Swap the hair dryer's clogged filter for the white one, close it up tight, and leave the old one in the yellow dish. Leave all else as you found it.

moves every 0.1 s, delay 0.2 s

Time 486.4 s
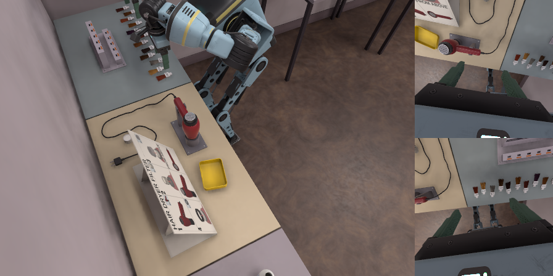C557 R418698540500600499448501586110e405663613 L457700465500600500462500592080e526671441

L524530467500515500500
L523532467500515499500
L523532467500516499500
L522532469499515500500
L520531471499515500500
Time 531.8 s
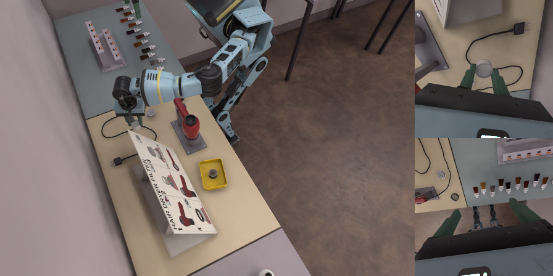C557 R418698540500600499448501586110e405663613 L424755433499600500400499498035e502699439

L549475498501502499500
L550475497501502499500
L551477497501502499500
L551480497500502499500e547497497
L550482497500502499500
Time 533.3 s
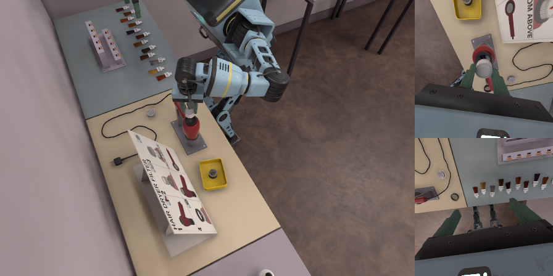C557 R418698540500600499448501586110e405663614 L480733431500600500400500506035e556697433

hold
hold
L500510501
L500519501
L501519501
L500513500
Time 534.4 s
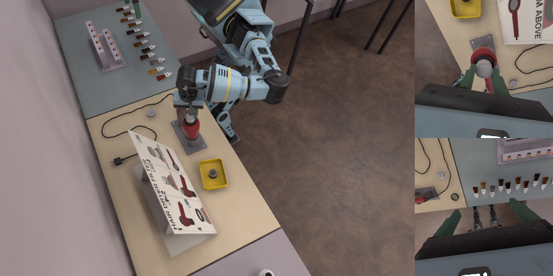C557 R418698540500600499448500586110e405663614 L480742431500600500400500506035e557700433

hold
hold
L500502500
L500501500501500500517
hold
L500500500500500500500
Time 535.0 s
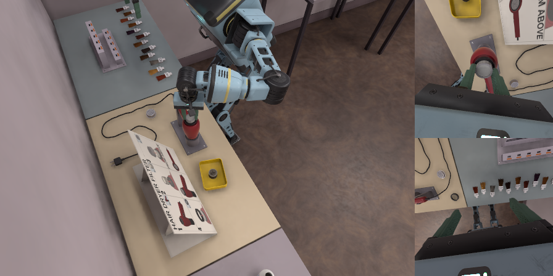C557 R418698540500600499448500586110e405663614 L481744431500600500400500506035e557701433

hold
hold
hold
L499490500
L497480501500501500508
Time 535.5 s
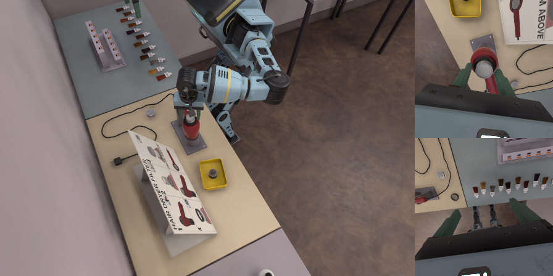C557 R418698540500600499448501586110e405663614 L481744431500600500400500506052e557701433

L488475509500502500500e485487499
L476476519500502500500e475481499
L465484527500502500500
L459495532
L457503534500502500500
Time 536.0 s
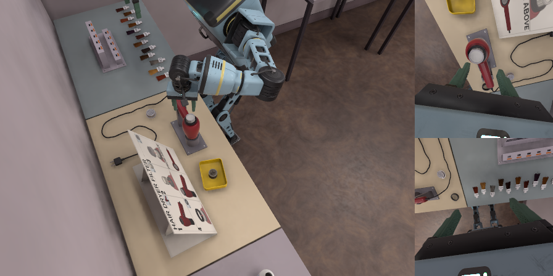C557 R418698540500600500448500586110e405663614 L473733436500600500400500509060e551696432

L457509534500502500500
L458516534500502500500
L459521532500502501500e457496508
L462527530500502501500
L465532528500502501500
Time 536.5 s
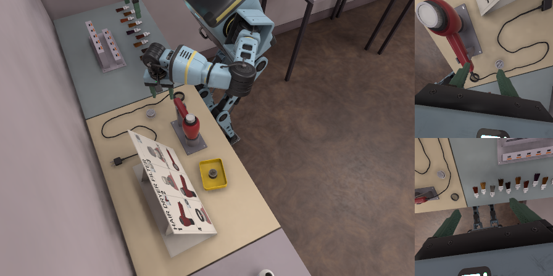C557 R418698540500600500448500586110e405663613 L450738455501600500401501512060e527691433

L469540524500502500500
L473544520500502501500
L480548516500502501500
L486549511500502501500e482519506
L491545506500502500500
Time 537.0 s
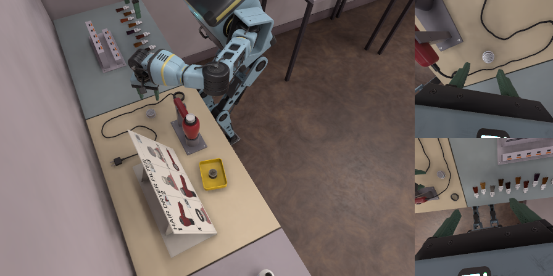C557 R418698540500600500448500586110e405662614 L433758468500600500401500516060e506696438

L495538503500502500500
L498527501500502501500
L500517501
L500508500
L500503500
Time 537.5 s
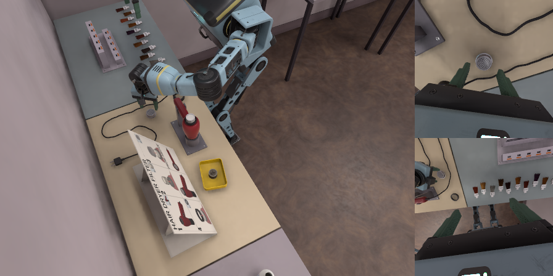C557 R418698540500600499448500586110e405662614 L429778471500600500402500519060e499706441

hold
hold
hold
L500508500
L500517501
L500521501
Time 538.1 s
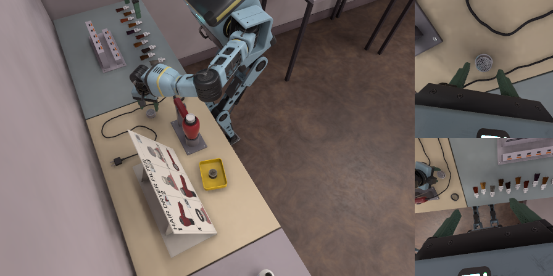C557 R418698540500600499448500586110e405662614 L429780471499600500402499519060e499707441

L499518500
L500513499
L500506500
Le498497501
hold
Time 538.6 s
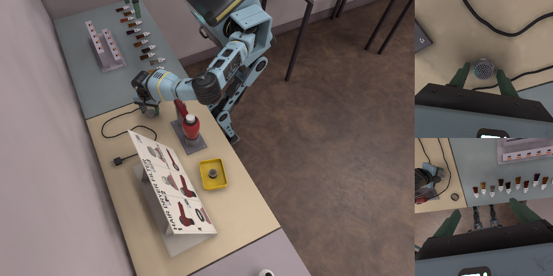C557 R418698540500600499448500586110e405662614 L429788471500600500402500519060e498712441

L500500500
L500500499500501500494
L500500499
L500500500500500500494
hold
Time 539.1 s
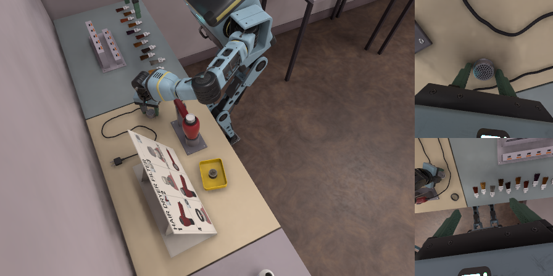C557 R418698540500600499448500586110e405662614 L429789471500600500402500520054e497711441

L500500500500500500494
hold
L500500500500500500494
hold
hold
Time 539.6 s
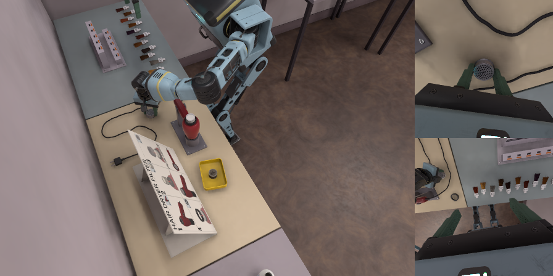C557 R418698540500600499448500586110e405662614 L429789471500600500402500520042e497711441

hold
L500491500
L500481500
L500469499500499500500
L501460499
L504452497e508476497
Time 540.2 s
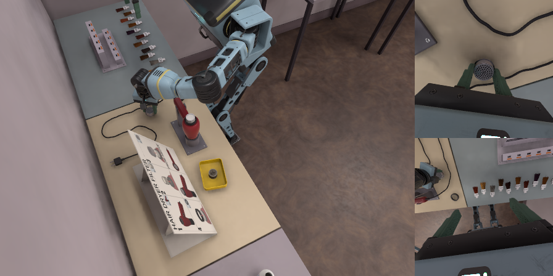C557 R418698540500600499448500586110e405662614 L429783471500600500402500520042e498709441

L508450495e512474496
L512451490e516475495
L516454487501499499500
L521457484
L524460481
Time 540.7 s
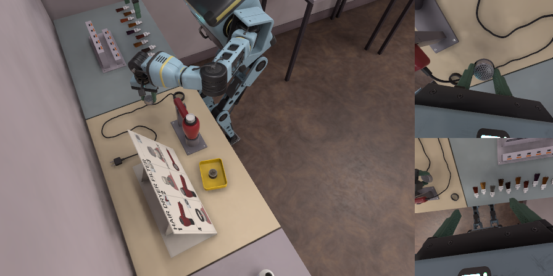C557 R418697540500600499448501586110e405662614 L433757468499600500402499519042e504697439

L528464477
L531469475500499500500
L534473473e538492493
L536477472
L537482471
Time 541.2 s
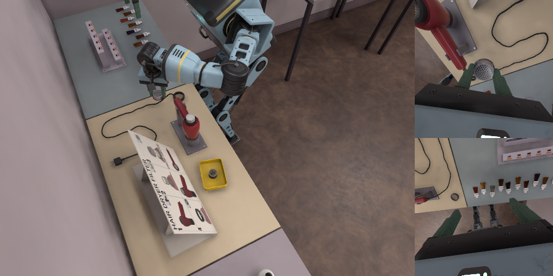C557 R418698540500600499448501586110e405662614 L448738456499600501402499517042e521691434

L538486470
L539490469
L538494469499499499500
L533500473
L527504479
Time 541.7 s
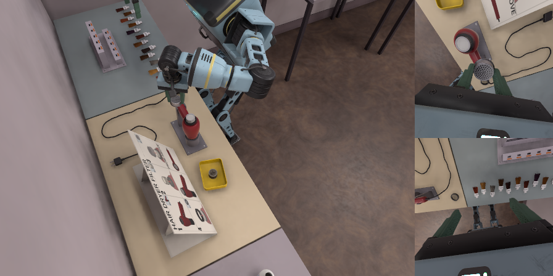C557 R418698540500600499448501586110e405663614 L469729440499600501402499517042e543692432

L519507485
L511508491500499500500
L505507496
L501504499500500500500
L500502500
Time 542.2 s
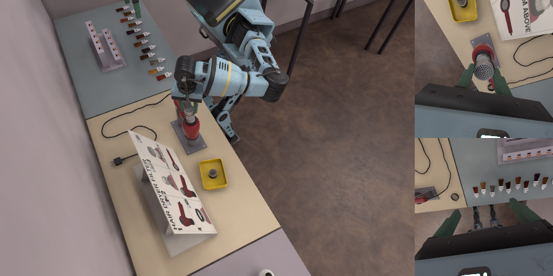C557 R418698540500600499448501586110e405663614 L480732431500600500401500516042e555697433

hold
L500501500
hold
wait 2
L500509500
L501518500e505501501
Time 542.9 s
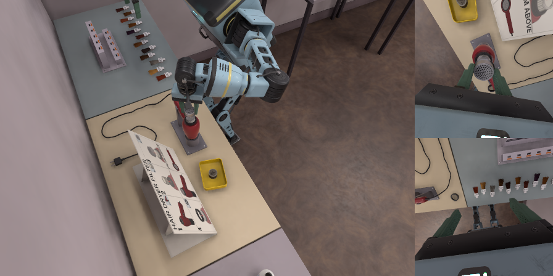C557 R418698540500600499448500586110e405663614 L480733431500600500401500516042e556698433

L501519500e505501501
L500513500e502503500
L500511500
L500509500
L500509500
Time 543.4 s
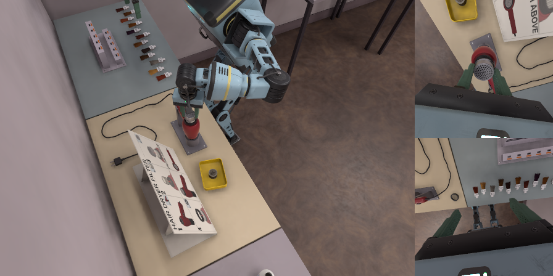C557 R418698540500600500448500586110e405663614 L480740431500600500401500516042e557699433

L500508500
L500505500
hold
hold
L500503500500500500517
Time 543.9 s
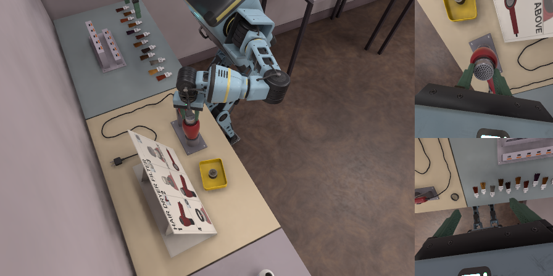C557 R418697540500600499448501586110e405663614 L480744431500600500401500516042e557700433

hold
hold
hold
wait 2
L500491500
L499482502500500500515
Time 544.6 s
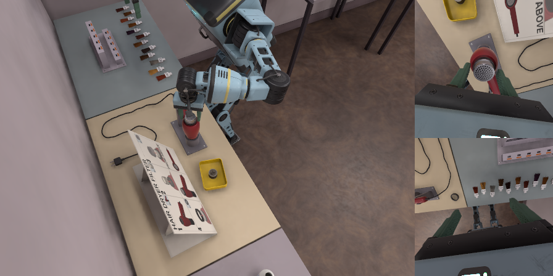C557 R418698540500600499448501586110e405663614 L480744431500600500401500516059e557700433

L496475512
L493474523
L490481536500499500500
L487491546
L486500550e478486500
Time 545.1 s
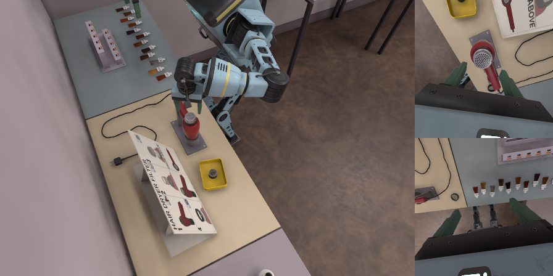C557 R418697540500600499448500586110e405663614 L479735436500600500401500516074e555697432

L486505551
L486510550501499500500
L486515549
L487519547
L487523545e466495503
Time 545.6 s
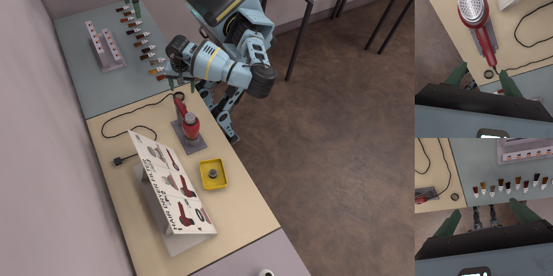C557 R418698540500600500448500586110e405663613 L471735462500600500401500515074e542691432

L488529542
L489534539
L491539533
L493543528501499500500
L495546521e473517505
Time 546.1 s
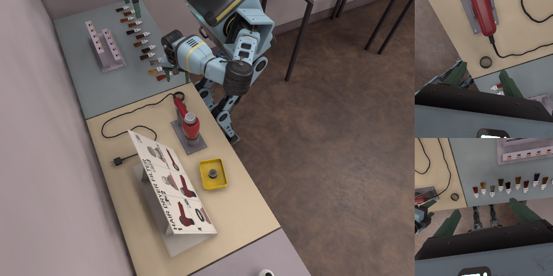C557 R418698540500600500448500586110e405662614 L464749486500600500401500514074e522691434

L496546515
L497540509
L499533505
L500524502
L500515500
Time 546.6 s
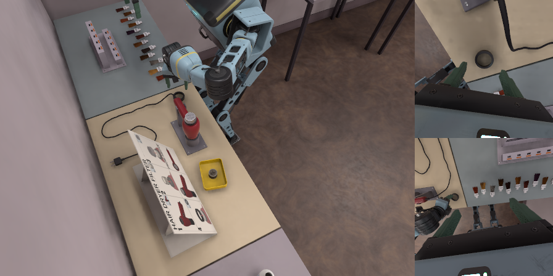C557 R418698540500600499448500586110e405663614 L461773496501600500401501513074e508701437

L500507500
L500503500
hold
hold
hold
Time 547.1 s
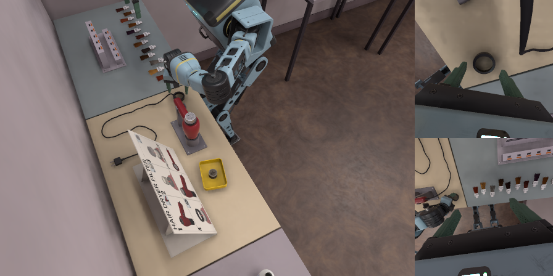C557 R418698540500600499448500586110e405663614 L461780497500600501401500513074e507705437

L500508500
L499516500e496507502
L500520500e495507502
L500518500
L500512500
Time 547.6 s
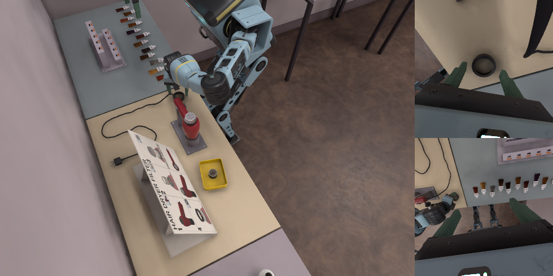C557 R418697540500600499448500586110e405662614 L461785497500600501401500513074e506707437

L499505500
hold
hold
L500500500500499500460
L501500500500499500460
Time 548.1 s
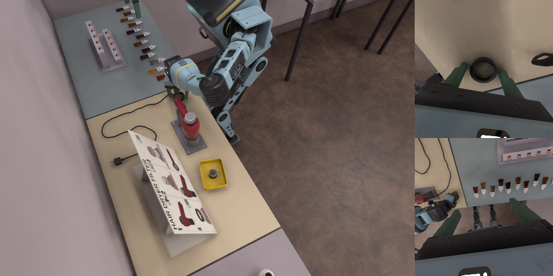C557 R418697540500600499448501586110e405663614 L461789497500600501401500513074e505710437

L500500500500500500460
L500500500500500500490
L500500500500500500490
L500500500500500500490
hold
hold
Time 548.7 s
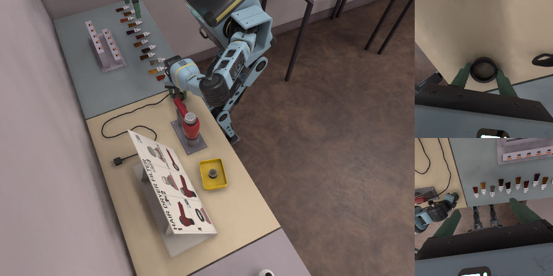C557 R418698540500600499448500586110e405663613 L461789497500600501401500512056e505710437

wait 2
L500491500500497500500
L500481500500493500500
L500468500500489500500
L501458498500485500500
L501452494500484500500e514471497
Re499501500 L503450489500484500500
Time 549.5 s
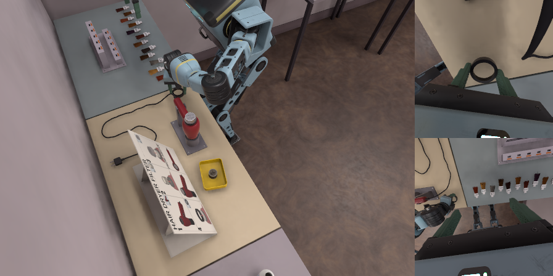C557 R418698540500600499448500586110e405663613 L461779497500600501400500500056e507706437

L504452484500484500500
L507455478500484499500
L507456472500484499500
L509462467500483499500e535487495
L510467462499483500500e537490496
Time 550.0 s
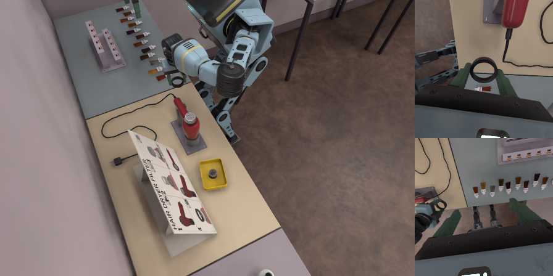C557 R418697540500600499448501586110e404663613 L464753488499600501405499470056e518693434

L511471458499484500500e538496496
L512477455500484499500e535502497
L513481453500484499500e533505498
L514486452499484500500e531507499
L514490451499484500500e528508500
